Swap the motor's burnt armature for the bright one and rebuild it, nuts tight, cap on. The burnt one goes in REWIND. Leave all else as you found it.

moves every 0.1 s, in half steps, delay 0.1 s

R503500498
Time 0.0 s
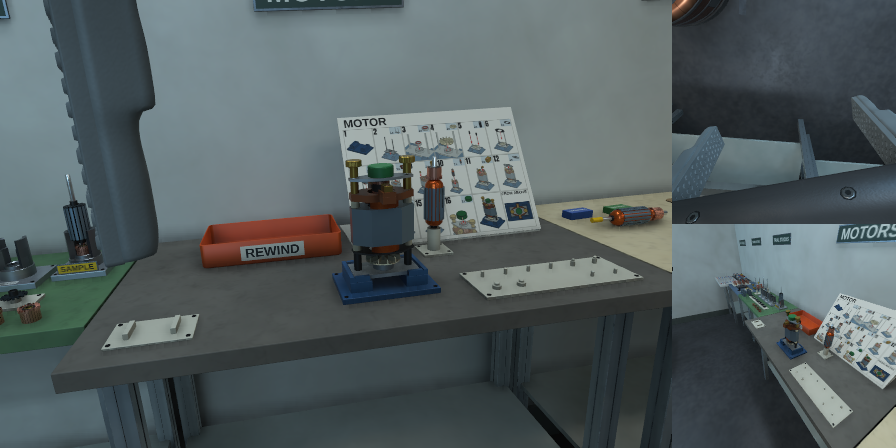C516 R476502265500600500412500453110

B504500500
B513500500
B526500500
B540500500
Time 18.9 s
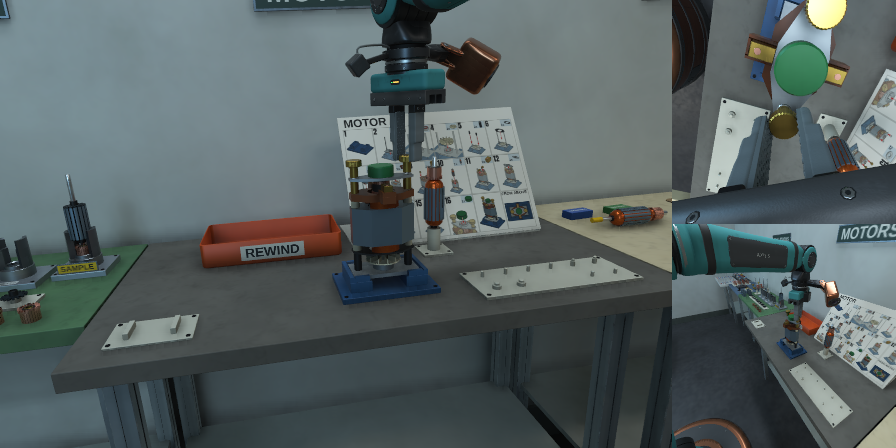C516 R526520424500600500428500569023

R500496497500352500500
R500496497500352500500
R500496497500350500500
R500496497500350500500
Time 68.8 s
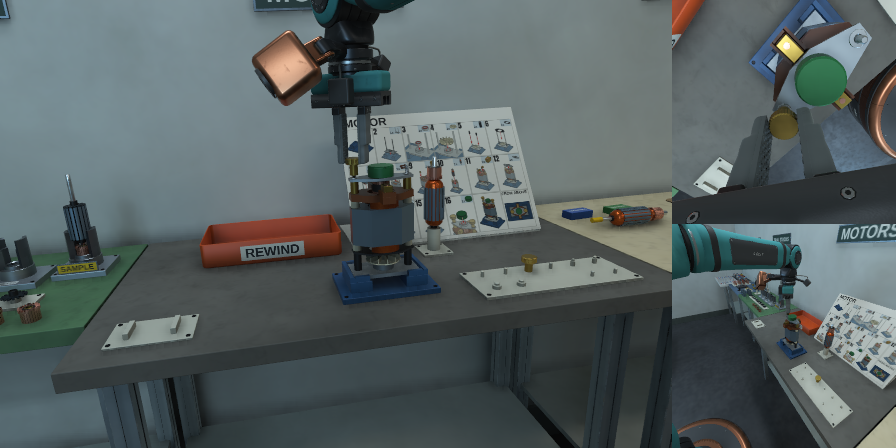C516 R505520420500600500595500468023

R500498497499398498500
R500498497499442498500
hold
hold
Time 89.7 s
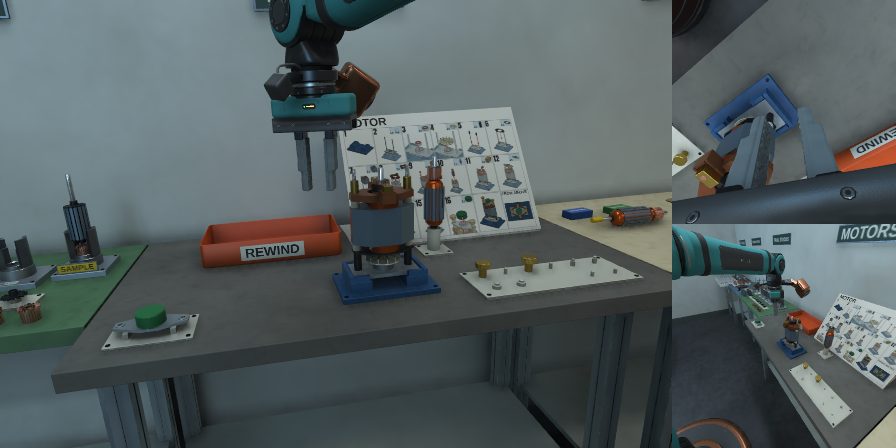C516 R492527407500600500403500523025

R609476528502452499500
R606482527502454499500
R587492521502462499500
R562502514500472500500
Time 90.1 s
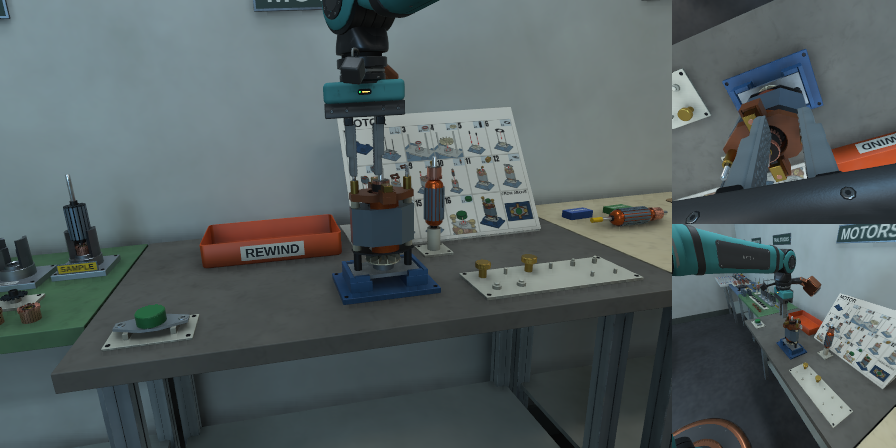C516 R511523412500600500400500493025

R535504507500482500500
hold
hold
hold
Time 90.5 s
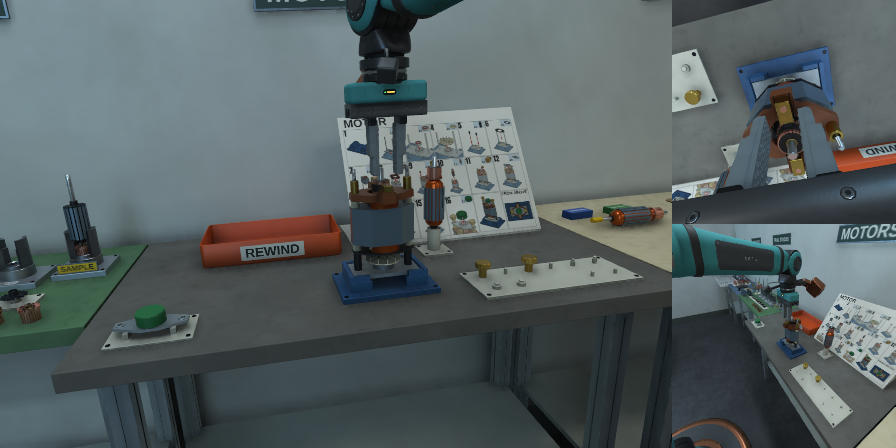C516 R517524414500600500402500482025

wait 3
R500498497
hold
hold
R500510497
R499522498
R500532497
R500532497
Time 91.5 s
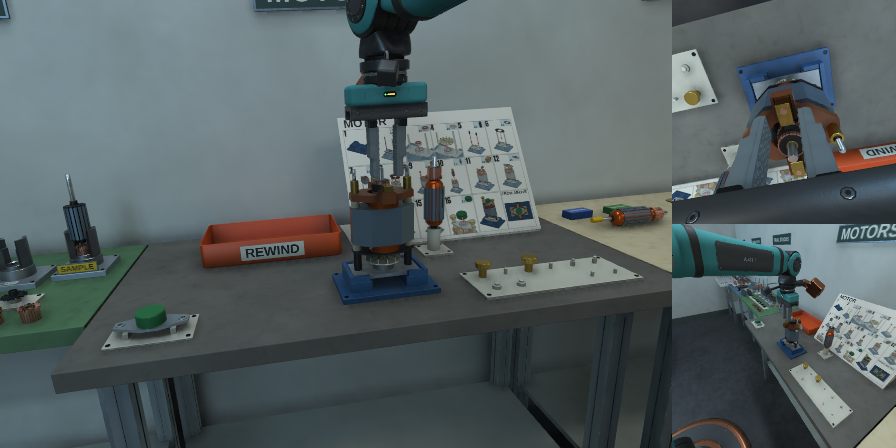C516 R517525414500600500402500482025

hold
R502510499
hold
hold
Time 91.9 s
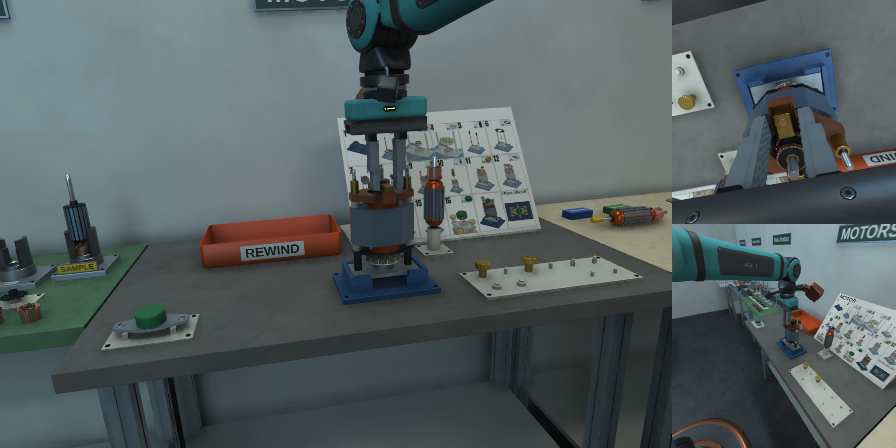C516 R517529414500600500402500482025

hold
R500498497500502500475
hold
hold
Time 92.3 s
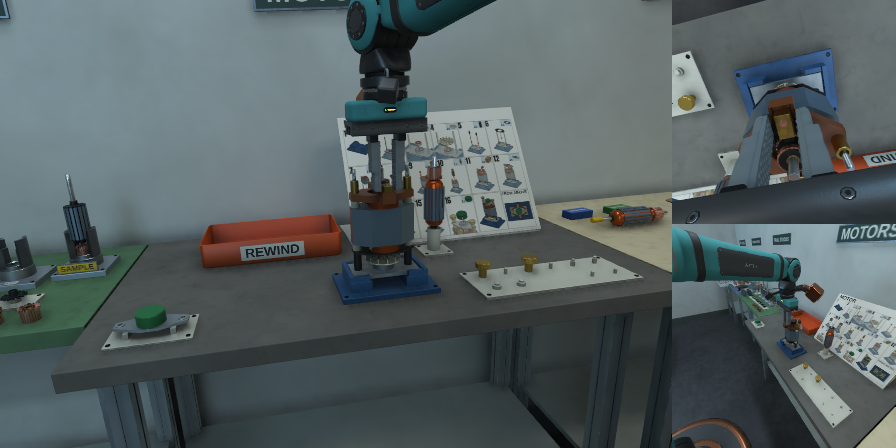C516 R517530414500600500402500482021

hold
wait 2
R502484499
R502470499
R512466499
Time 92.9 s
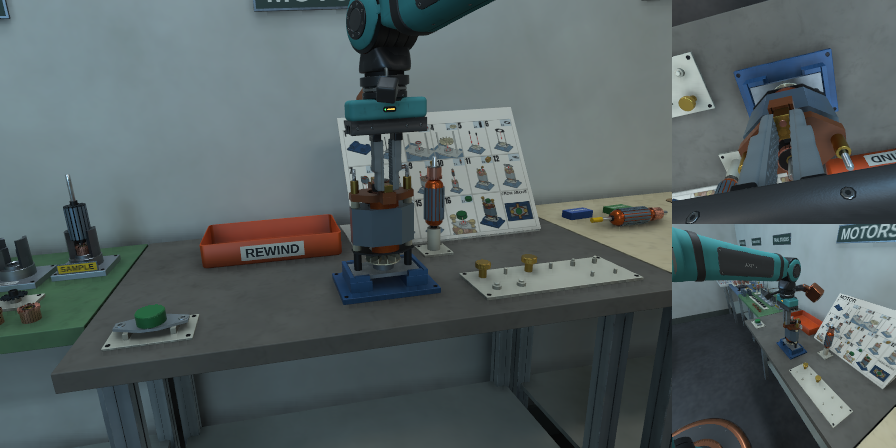C516 R517529414500600500401500483012

R524474500
R553498499
R583522499
R606542497
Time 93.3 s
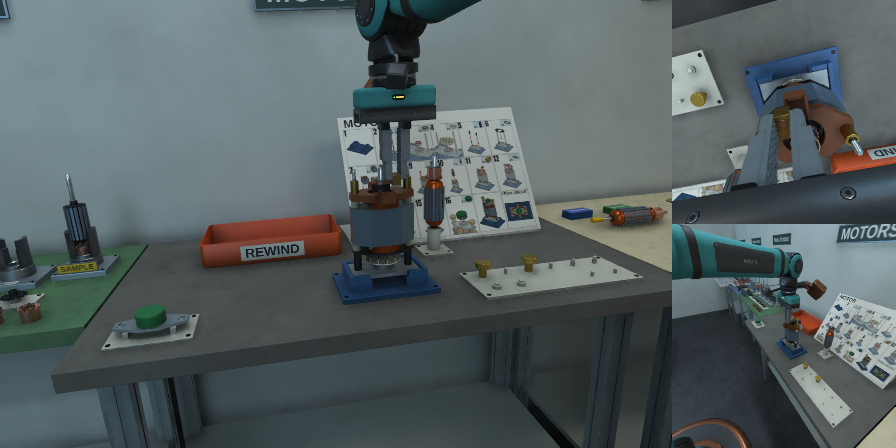C516 R522526414500600500401500483012

R618556499
R622564499
R622568499
R619570498
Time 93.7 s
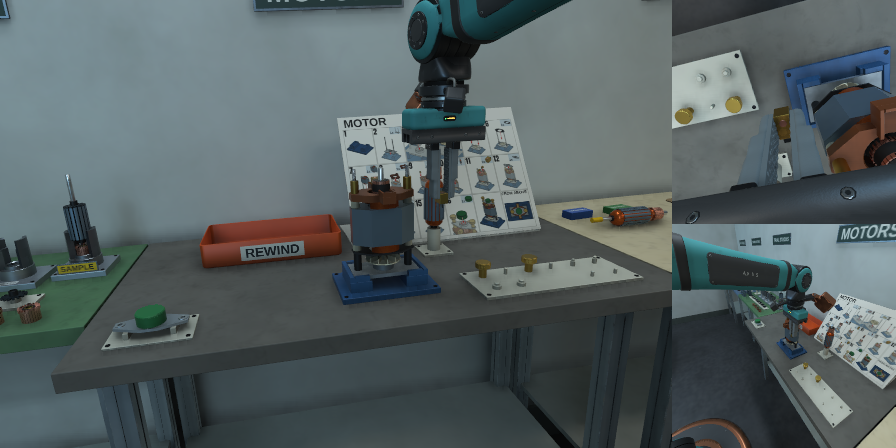C516 R540535414499600500401499483012

R619572498
R616574498
R616578498
R612582498
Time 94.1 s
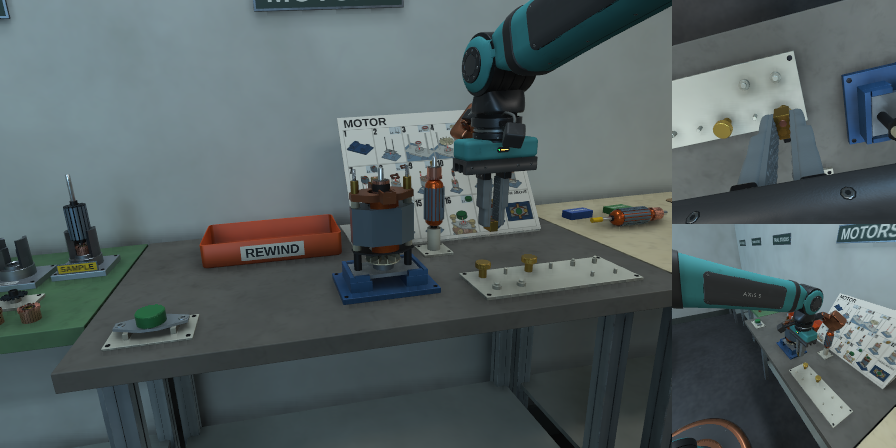C516 R559547414499600500401499483012

R608586499
R592584498
R575580498
R548564498
